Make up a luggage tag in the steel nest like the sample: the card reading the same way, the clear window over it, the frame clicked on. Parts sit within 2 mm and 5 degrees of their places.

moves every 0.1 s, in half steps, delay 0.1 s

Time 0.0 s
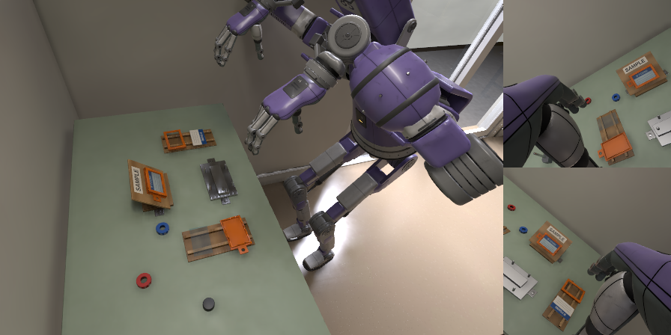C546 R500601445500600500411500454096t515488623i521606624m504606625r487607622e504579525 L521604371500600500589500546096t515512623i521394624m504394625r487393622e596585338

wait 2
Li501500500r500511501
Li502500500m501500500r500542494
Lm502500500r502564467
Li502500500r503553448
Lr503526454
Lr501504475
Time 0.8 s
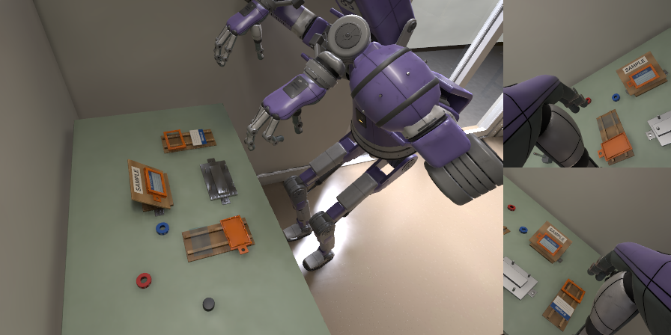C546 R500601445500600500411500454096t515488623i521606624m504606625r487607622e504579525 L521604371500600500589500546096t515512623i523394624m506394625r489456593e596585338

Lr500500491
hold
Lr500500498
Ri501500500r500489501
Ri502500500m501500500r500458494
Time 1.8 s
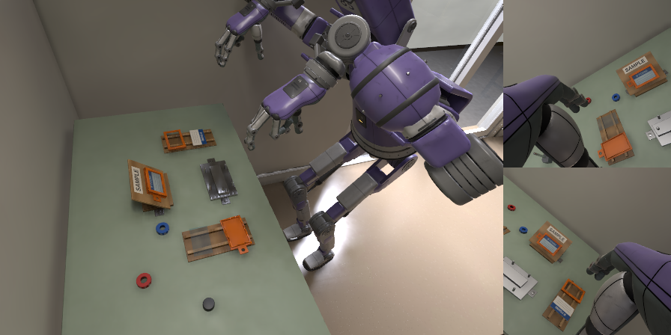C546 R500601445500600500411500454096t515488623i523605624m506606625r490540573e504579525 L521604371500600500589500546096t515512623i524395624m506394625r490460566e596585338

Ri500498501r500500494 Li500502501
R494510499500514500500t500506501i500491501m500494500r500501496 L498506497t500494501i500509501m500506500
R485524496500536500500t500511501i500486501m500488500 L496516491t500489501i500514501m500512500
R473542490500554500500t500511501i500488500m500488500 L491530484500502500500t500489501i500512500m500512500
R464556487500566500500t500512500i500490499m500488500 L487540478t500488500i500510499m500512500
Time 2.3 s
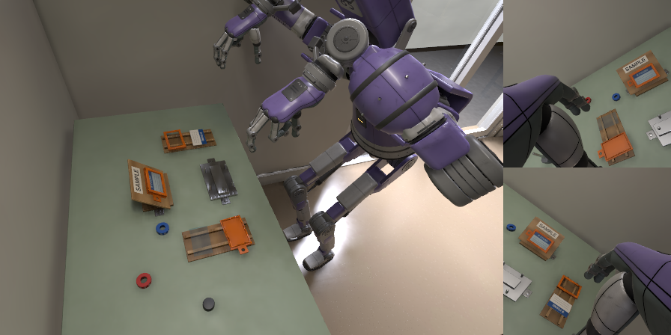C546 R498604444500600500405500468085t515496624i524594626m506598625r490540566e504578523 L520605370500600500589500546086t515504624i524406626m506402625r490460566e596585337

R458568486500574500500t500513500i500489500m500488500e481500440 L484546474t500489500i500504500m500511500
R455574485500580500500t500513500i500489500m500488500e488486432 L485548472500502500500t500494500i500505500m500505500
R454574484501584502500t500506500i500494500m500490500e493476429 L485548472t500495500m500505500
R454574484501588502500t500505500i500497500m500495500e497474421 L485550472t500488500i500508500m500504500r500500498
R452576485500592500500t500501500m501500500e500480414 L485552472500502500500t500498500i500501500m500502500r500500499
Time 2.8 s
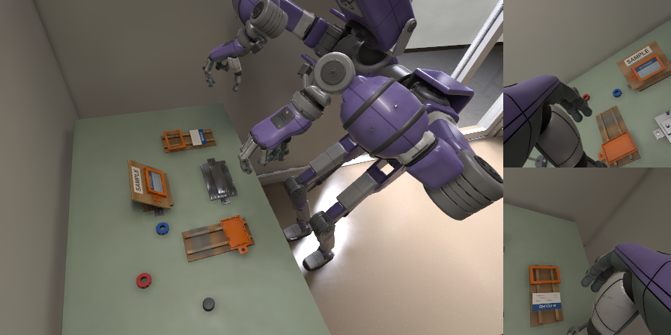C546 R488619441501600500404501528055t515511624i523580625m506582625r490540566e500576508 L516616364500600500589500545065t515493624i524414625m506413625r490460566e598592335

R452576485500594500500t501514499i500493500m500495499r500500498e501490411 L483552473t500488499i500506500m500506499r500500499
R452576485500596503500t500501500i500499500m500499500r501500500e501502408 L483552473t500505500i500497500m500499500r500500501
R455578485501598502500t500509499i500495499m500494499r500500499e501518408 L483552473500502500500t500504500
R462580488501596502500t499496500i500503500m500501500r500500501e499536412 L485550472
R470584489498598501500e493558424 L485550472498502501500
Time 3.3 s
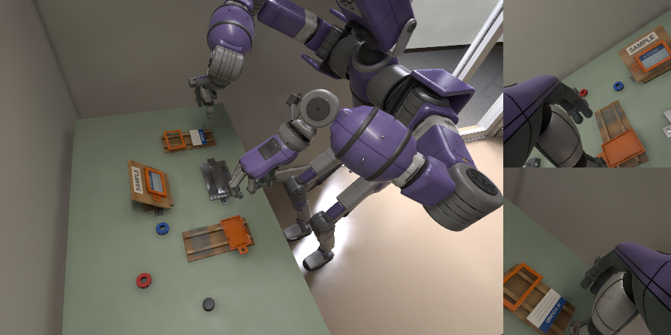C546 R475641437501600501465500594043t515519624i523576625m506577625r490540565e500575485 L512631356501600500590499543059t515490624i524416625m506416625r490460566e600598334

R481578494500594503500 L483550473
R489570498498594501500 L485552476500502500500
R494552499498590501500 L488554479500502500500
R500538500500590500500 L492558481500502500500
R500522500500584500500 L492558486
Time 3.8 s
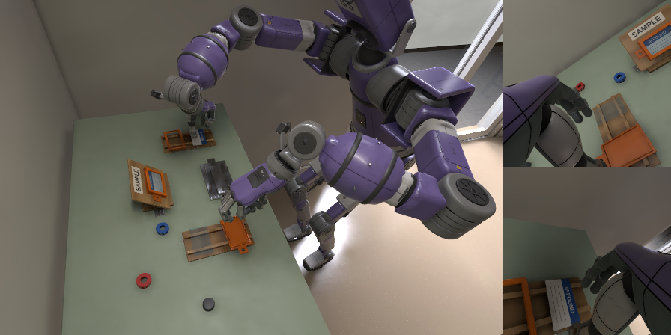C546 R472658435500600500545500589049t515515624i523579625m506579625r490540566e498591472 L508644350500600500591500542061t515491624i524415625m506415625r490460566e601604333

R500510500500580500500 L493558490501502502500e504518499
R498502501500574500500 L497554495e503516500
R498500501500566500500 L499546498500502500500e504512499
R500498500500554500500 L500536500
R500500500500536500500 L500526500500502500500
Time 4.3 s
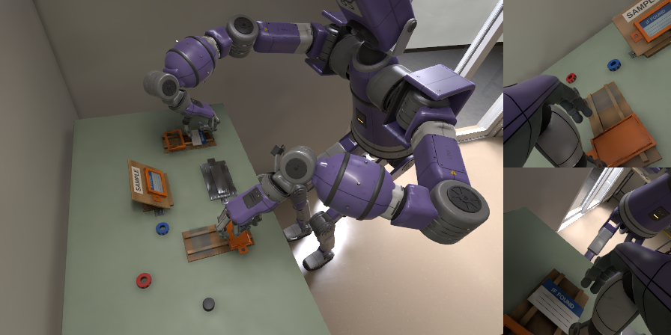C546 R472660435500600500590500543049t515515624i523579625m506579625r490540566e497598473 L507657348500600500592499540061t515491624i524415625m506415625r490460566e602609333

R500500500500520500500 L500514500
L500506497
hold
L500500500
hold
L497506507
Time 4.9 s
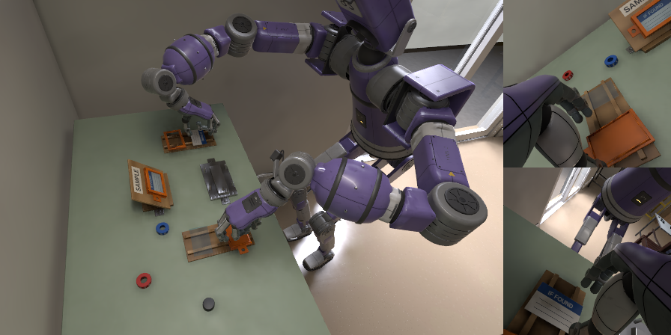C546 R472660435500600500595500531049t515515624i523579625m506579625r490540566e496599476 L507660348500600500592500540061t515491624i524415625m506415625r490460566e602610333

L493514515
L490526524
L489532525
L491534519498500501500
L495530511
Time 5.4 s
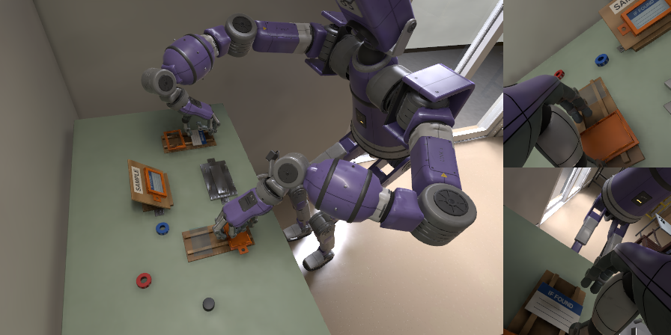C546 R471660435500600500595500531049t515515624i523579625m506579625r490540566e496599476 L505665352500600500592500540061t515491624i524415625m506415625r490460566e599612334

L499526506
L500518503
L499510498
hold
hold
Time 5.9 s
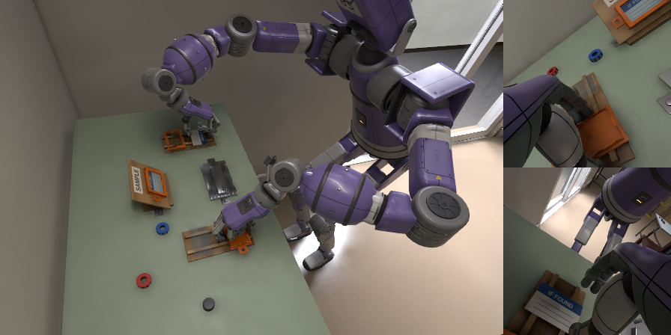C546 R472660435500600500595500531049t515515624i523579625m506579625r490540566e496599476 L505670353500600500592500540061t515491624i524415625m506415625r490460566e598615335

Lt500499500i500501500m501500500
Lt500494500i500505500m500505500
hold
Lt500499500i500505500m500505500
Li500505500m500505500
R500500500 Li500505500m500505500
Li500505500m500501500
Lt500495500i500501500r500500499
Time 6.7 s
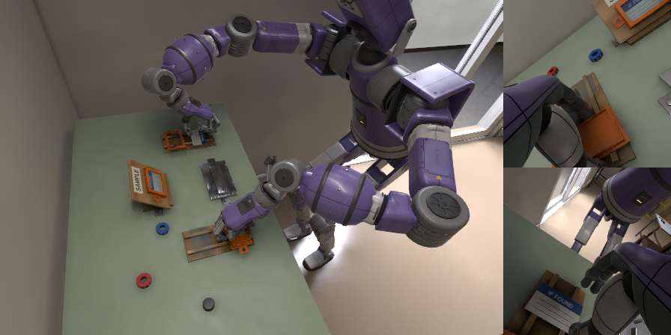C546 R472660435500600500595500531049t515515624i523579625m506579625r490540566e496599476 L505670353500600500592500540054t515490624i524421625m506422625r490460566e598615335

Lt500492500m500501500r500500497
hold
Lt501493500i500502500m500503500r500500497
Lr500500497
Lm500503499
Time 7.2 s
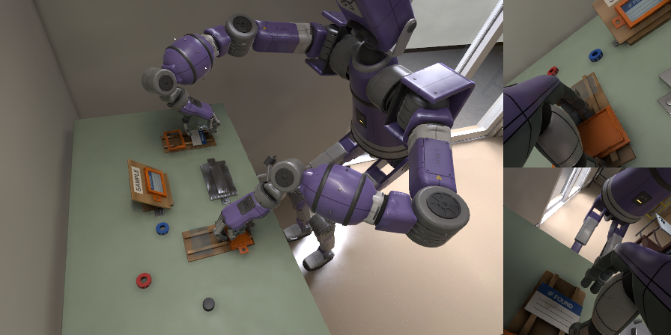C546 R472660435500600500595500531049t515515624i523579625m506579625r490540566e496599476 L505670353500600500592500540053t515489625i524421626m506421626r490460563e598615335

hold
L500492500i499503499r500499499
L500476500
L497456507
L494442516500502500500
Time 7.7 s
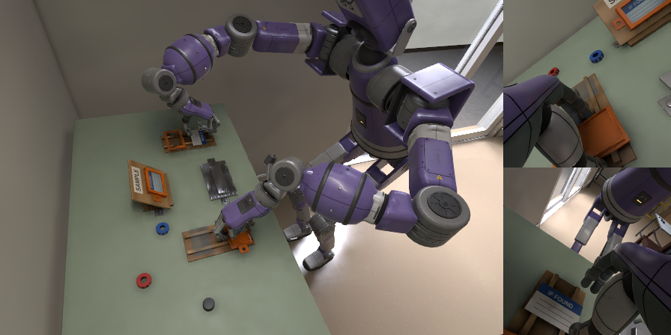C546 R472660435500600500595500531049t515515624i523579625m506579625r490540566e496599476 L505668353500600500592500540053t515489625i524421625m506421625r490459560e598614335

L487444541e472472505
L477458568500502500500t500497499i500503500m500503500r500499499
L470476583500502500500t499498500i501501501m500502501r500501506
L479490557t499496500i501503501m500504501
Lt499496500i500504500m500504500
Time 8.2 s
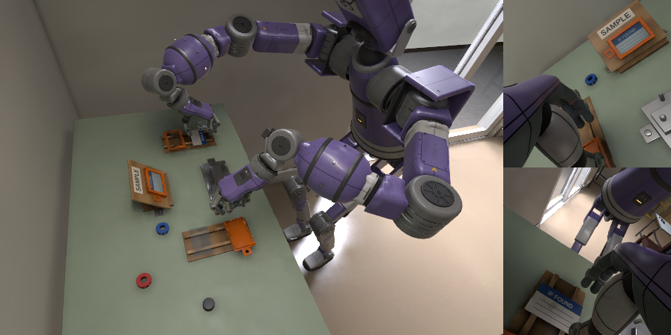C546 R472660436500600500595500531049t515515624i523579625m506579625r490540566e496599476 L501657365500600500592500538041t516482624i523425625m506425625r490459561e589610337

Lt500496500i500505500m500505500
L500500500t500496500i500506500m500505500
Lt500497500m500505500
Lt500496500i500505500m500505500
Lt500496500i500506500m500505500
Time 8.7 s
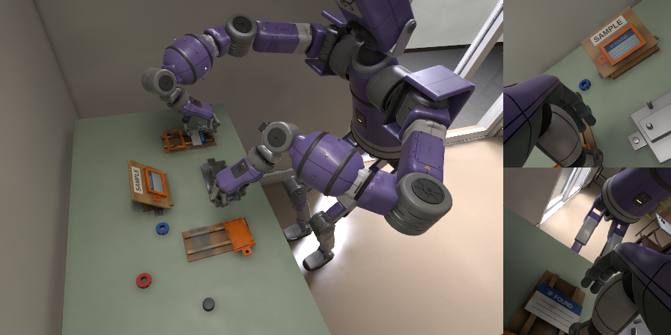C546 R472660435500600500595500531049t515515624i523579625m506579625r490540566e496599476 L500656368500600500592500538030t515477624i524432626m506432625r490460566e587610338

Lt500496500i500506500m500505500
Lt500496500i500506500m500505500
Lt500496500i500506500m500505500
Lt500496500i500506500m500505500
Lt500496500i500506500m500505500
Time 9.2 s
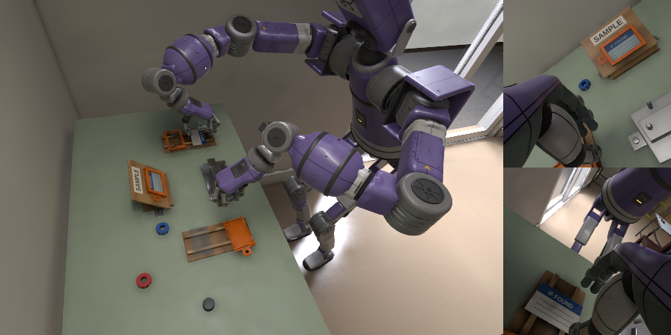C546 R472660435500600500595500531049t515515624i523579625m506579625r490540566e496599476 L500656368500600500592500538016t515471624i524440626m506440625r490460566e587610338

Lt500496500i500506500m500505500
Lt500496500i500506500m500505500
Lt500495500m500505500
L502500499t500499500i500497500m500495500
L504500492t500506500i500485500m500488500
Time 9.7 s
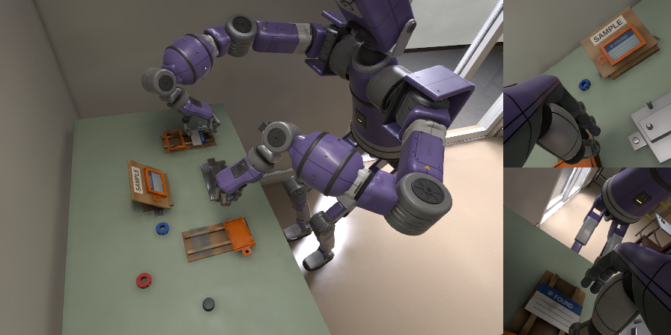C546 R472660435500600500595500531049t515515624i523579625m506579625r490540566e496599476 L500656368500600500592500538003t515465624i524448626m506447626r490460566e587610338

L507502485t500513500i500481500m500482500
L511504477500498500500t500517500m500482500
L513504471t500518500i500480499m500482500
L516504464t500516500i500483499m500484500
L518504463
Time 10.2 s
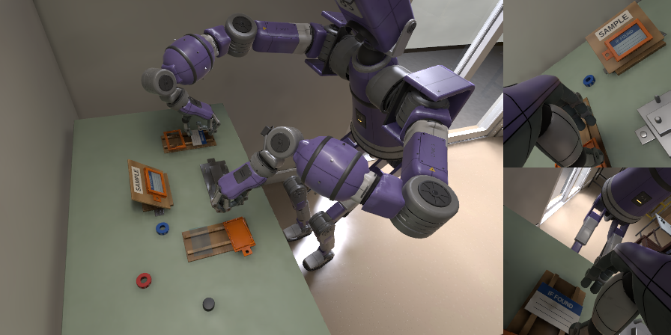C546 R472660435500600500595500531049t515515624i523579625m506579625r490540566e496599476 L501657365500600500592500539033t515478624i524431626m506428626r490460566e591610336

L518504463500498500500
L518506463
L518506463
L518506463
L516506467500498500500
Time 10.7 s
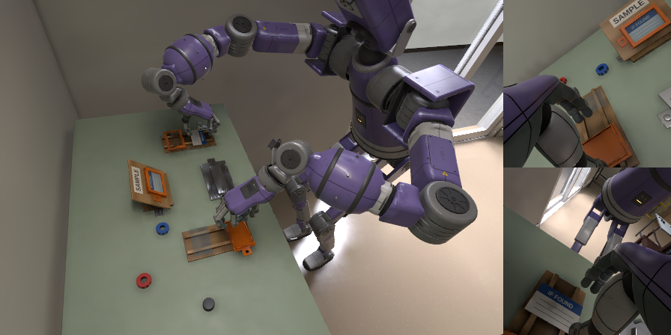C546 R472660435500600500595500531049t515515624i523579625m506579625r490540566e496599476 L506658354500600500592500540061t515491624i524416625m506415626r490460566e599611334

L512506472
L509506481
L505508489e504496499
L502506496
hold
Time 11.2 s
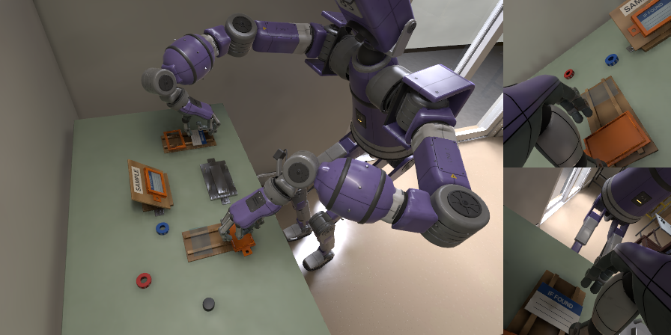C546 R472660435500600500595500531049t515515624i523579625m506579625r490540566e496599476 L509660348500600500591500541061t515491624i524416625m506415626r490460566e603611333

hold
L495508511502498499500
L490518520
L487528526
L487532526
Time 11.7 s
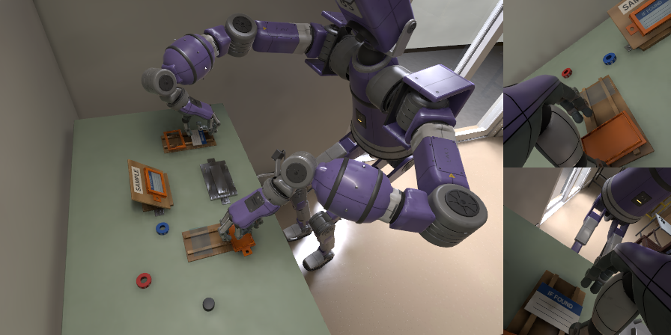C546 R472660435500600500595500531049t515515624i523579625m506579625r490540566e496599476 L508662350500600500591500541061t515491624i524416625m506415626r490460566e602612333

L491532519
L495530511500498500500
L500524503
L500516500
hold
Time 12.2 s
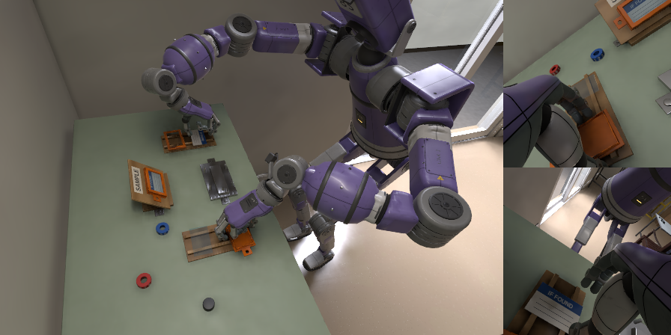C546 R472660435500600500595500531049t515515624i523579625m506579625r490540566e496599476 L506669354500600501591500542061t515491624i524416625m506415626r490460566e598615335

hold
hold
Lt500494500i500505500m500505500
hold
Lt500494500i500505500
Lt499500500i499500500m500505500
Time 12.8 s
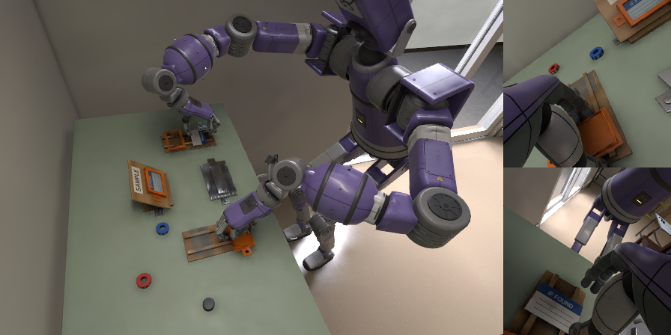C546 R472660435500600500595500531049t515515624i523579625m506579625r490540566e496599476 L506670354500600500591500542054t515487625i524419625m506418625r490460566e598616335

Lt500497500i499502500m500501500
Lt500495500i499503500m500502500r500500497
hold
Lt500494499r500500497
Lr500500497
hold
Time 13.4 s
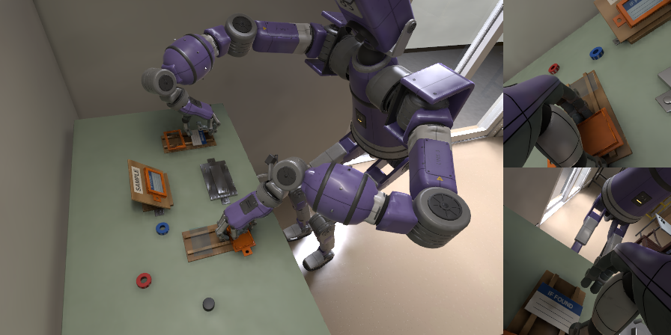C546 R472660435500600500595500531049t515515624i523579625m506579625r490540566e496599476 L506670354500600500591500542053t515487625i523419625m506419626r490460563e598616335

Lm500502499r500499498
L500494500
L500478500
L497456507500502500500
L494440516e490470500
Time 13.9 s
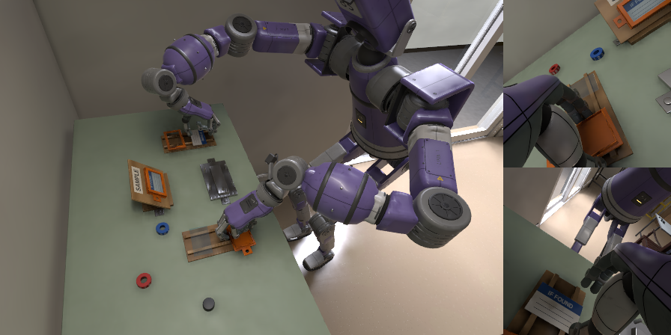C546 R472660435500600500595500531049t515515624i523579625m506579625r490540566e496599476 L506669354500600501591500542053t515487624i523419625m506419625r490459561e599615334

L485442540500504500500
L474456567
L467476588500504500500
L463490596e427498528
L463498600500504500500e421494534
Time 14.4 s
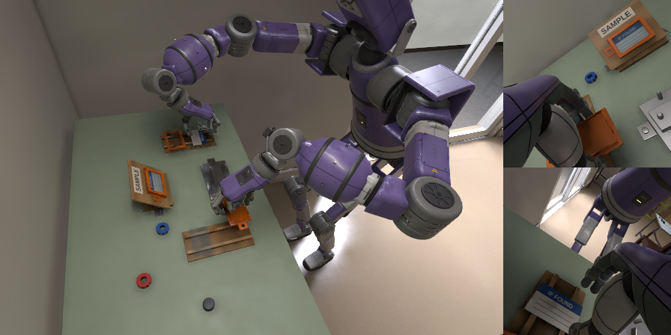C546 R472660435500600500595500531049t515515624i523579625m506579625r490540566e496599476 L502657366500600500592500540053t515487624i523419625m506419625r490459561e590611337

L463500600
L464502597500504500500
L464506594
L469518584500504500500
L477532561
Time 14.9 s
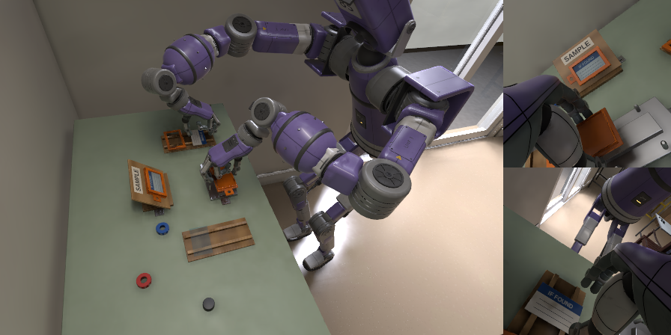C546 R472660435500600500595500531049t515515624i523579625m506579625r490540566e496599476 L492657391500600500593500537053t515487624i523419625m506419625r490459561e570611347

L489538533500502500500e481514518
L498532514501502502500
L500520503t501495500r500499499
L500512500
hold
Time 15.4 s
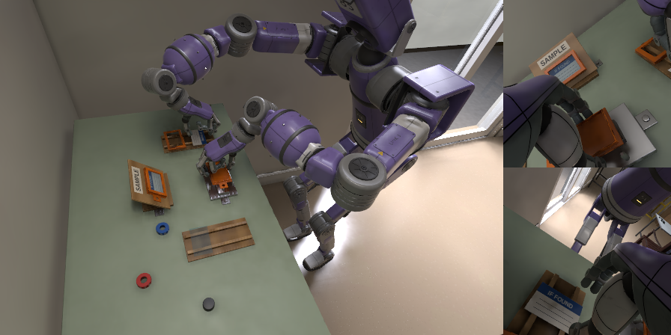C546 R472660435500600500595500531049t515515624i523579625m506579625r490540566e496599476 L489664400500600501594500535053t515487624i523419625m506419625r490459560e564615352

hold
hold
R497508510 L501502502
R492518520 L500508503
R490528527 L500512503
R491532526 L500514500
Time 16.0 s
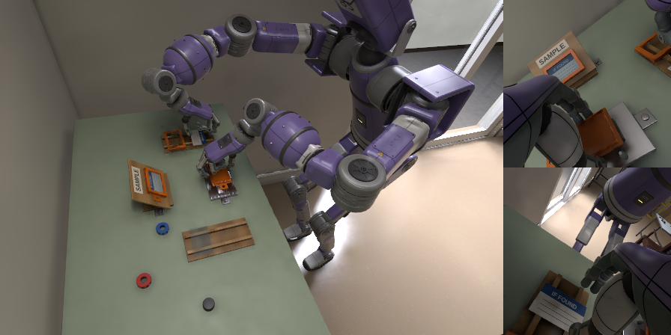C546 R471662437500600500595500531049t515515624i523579625m506579625r490540566e496600477 L489665400500600501594500535053t515487624i523419625m506419625r490458560e564615352

R494534519 L500512500
R497530510 L500510500
R498522504 L500506500
R498514501 L500504500
hold
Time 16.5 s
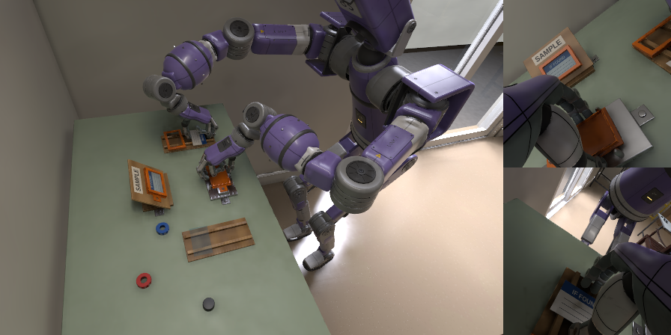C546 R469670441500600500595500531049t515515624i523579625m506579625r490540566e495604479 L489668400500600501594500535053t516487624i523419625m506419625r490458560e564617353

hold
Rt500503500i500497500m500498500 Lt500496500i500502500m500502500
Rt500505500i500495500m500496500 Lt500499500i500501500m500501500
Lt500501500i500499500m500499500
Rt500505500i500495500m500496500 Lt500501500i500498500m500498500
Rt500499500i500495500m500496500 Lt500502500i500498500m500498500
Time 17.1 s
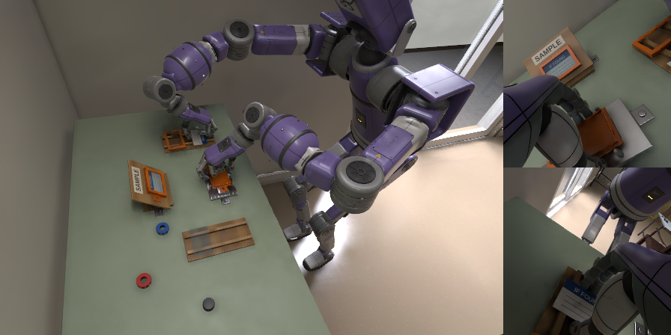C546 R469670441500600500595500531043t515518624i524576625m506576625r490540566e495604479 L489668400500600501594500535055t515488624i523418625m506418625r490458560e564617353

Rt500502500i500499500m500499500r500500499 Lt500502500i500497500m500497500
Rm500501500r500500498 Lt500503500i500498500m500499500r500500501
Lt500502500m500499500r500501503
Rt501504500i500499500m500499500r500500498 Lr500501504
Lr500501504
Lr500501503
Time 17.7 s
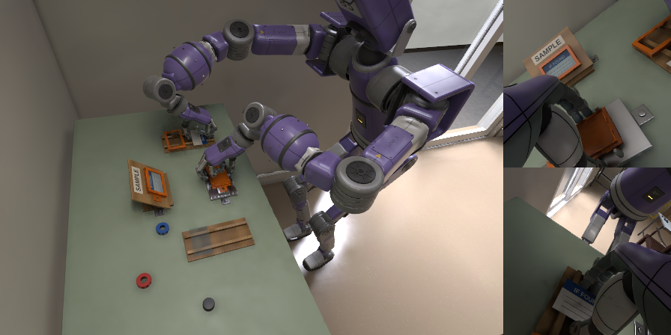C546 R469670441500600500595500531043t515517624i524575626m506576625r490540564e495604479 L489668400500600501594500535060t515491624i524416625m506416625r490459563e564617353

Lr500501502
hold
L500496500r500500501
R500496500 L500480500
R500486500500498500500 L499460496500502500500
R502472499500484500500 L498446477
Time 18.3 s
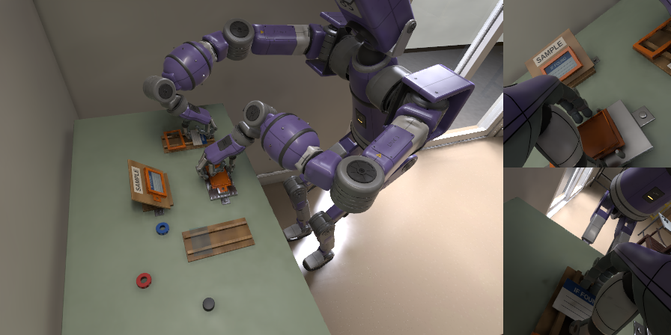C546 R469670441500600500595500531042t515518624i524575626m506575625r490540563e495604479 L489667400500600501594500535060t515491624i524416625m506416625r490460566e564616353

R502462496500468500500 L498444450500502500500
R506456488500452500500 L497460421500502500500e540470464
R509454479500440500500 L495480400
R514460468500428500500 L493494390500502500500
R520472459500422500500 L494498389500502500500
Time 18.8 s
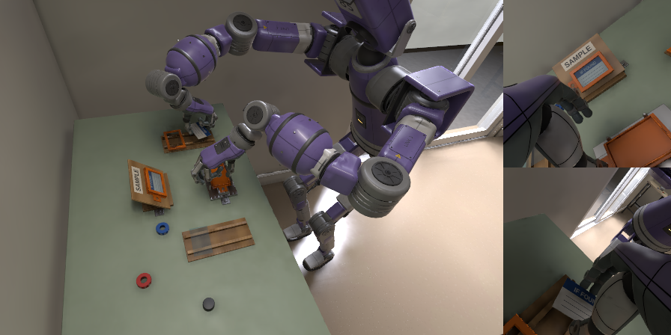C546 R471659438500600500577500564042t515518624i524575626m506575625r490540563e496598476 L488656383500600501594500533060t515491624i524416625m506416625r490460566e571610346

R522486452501416502500e517472458 L494500389500502500500
R522492452501414502500e518470460 L494500391500502500500
R523498449500410500500 L494504391500502500500
R524500448500406500500 L494508391498502501500e523502488
R523498449500406500500 L494510406498502501500e517498493
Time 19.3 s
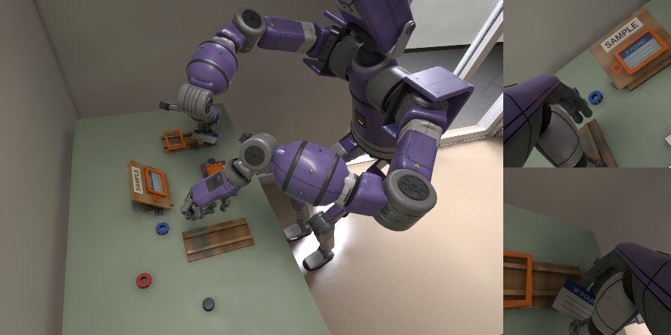C546 R476657426500600500512500599042t515518624i524575626m506575625r490540563e501591467 L487656355500600501595500531060t515491624i524416625m506416625r490460566e582611340

R524500451500402500500 L496516422e509500496
R522502452500404500500 L498520445500502500500
R523500449500406500500 L499514464
R523498449500408500500t499503500 L499506481
R523500449500406500500
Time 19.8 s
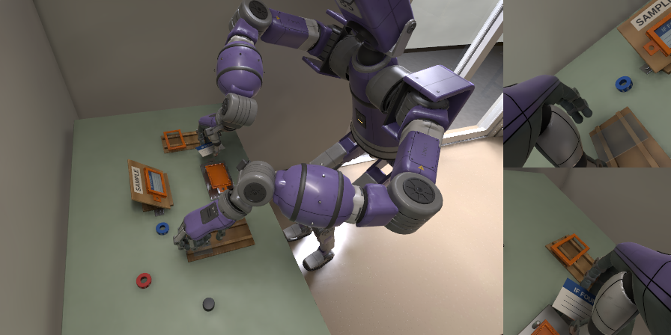C546 R482657413499600500433499574042t515518624i524575626m506575625r490540563e503584464 L486660339500600501595500530060t515491624i524416625m506416625r490460566e584612339

R524502451499410498500
R524504451499414498500e487506526 L500500503
R522508452498418501500
R519516457498424501500
R514524468500428500500
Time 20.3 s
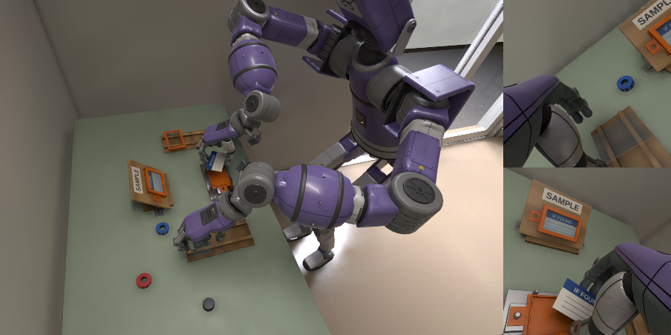C546 R488658401499600500400499506042t514518625i524575626m506575625r490540563e502583469 L486660339500600500595500530060t515491624i524416625m506416625r490460566e584612339

R507526483499438498500
R504524495499456498500
R500516500500474500500
R500508500500488500500
hold
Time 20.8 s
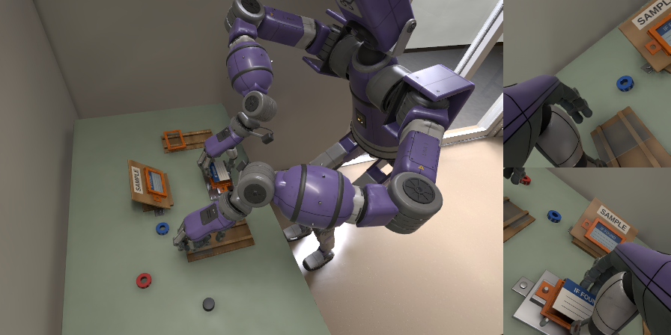C546 R490663398499600500406499466042t514518625i524575626m506575625r490540563e499585474 L486660339500600500595500530060t515491624i524416625m506416625r490460566e584612339

hold
hold
R500504500 L495510511t500495500i500505500m500505500
R498508501500502500500 L492520520t500497500i500501500m500501500r500500499
R498510501t501503500 L491530529i500502500m500501500r499500500
R499508498 L491532526t500499500i500501500m500501500r499500500
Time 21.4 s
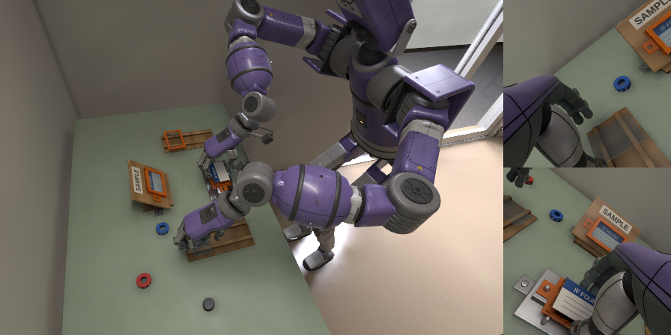C546 R490664398500600500406500465042t514518625i524575626m506575625r490540563e499586475 L485662341500600501595500530055t515488624i523419625m506419625r490460566e583612339

L494532519t500498500i500502500r500500499
R500504500 L495530511t500499500i500501500m501500500r501500500
L498524504499500498500t500497500i500501500m500501500r501500499
L500516503t500499500i500501500m500502500r500500501
L500508500t500498500m500501500r499500500
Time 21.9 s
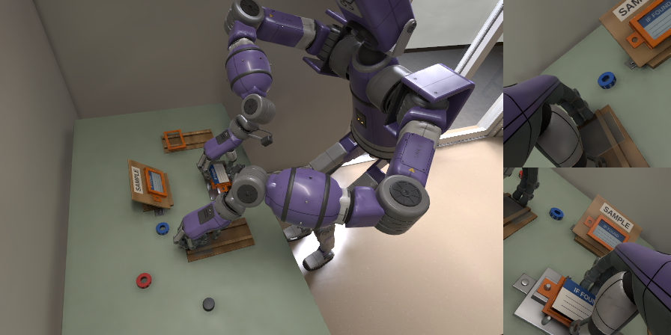C546 R490665398500600500406499466042t515518625i524575626m506575625r490540563e499587475 L484669345500600500595500530053t515487624i523419625m507419625r490460565e581616341

Lt500498500i500502500m500501500r500500499
Lt499500500i500501500r500500501
hold
Rt500502500m500499500 Lt500498500i500503500m500502500r500500501
Rt500501500i500499500m500499500 Lt500495500i500505500m500505500
Rt500499500i500501500m500501500
Rt500499500i500502500m500502500 Lt500496500i500505500m500505500
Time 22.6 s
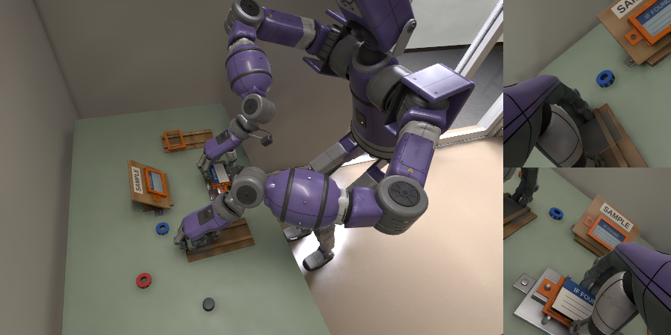C546 R490665398500600500406500466043t515517625i524575626m506576625r490540563e499587475 L484670345500600500595500530047t515484624i524421625m506422625r490460566e581616341

Rt500498500i500503500m500503500 Lt500501500i500505500m500499500
Rt500497500i500503500m500503500 Li500505500m500499500
Rt500497500 Lt500498500i500501500m500501500
Rr500500501 Lt500494499m500503499r500500498
Rr500500502 Lr500500497
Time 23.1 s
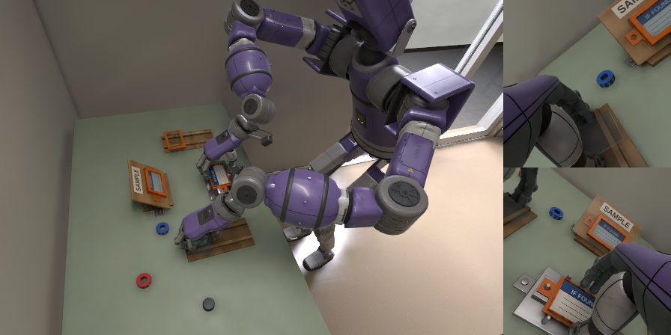C546 R490665398500600500406500466049t515515625i524579626m506579626r490540563e499587475 L484670345500600500595500530044t515484625i524425626m506424625r490460566e581616341

Rt500500499 Li500501500
Lt500496500i500502500r500499498
Rt500501500r500500501 Lr500499498
hold
R500496500t500497500i500503500m500503500 L500498500
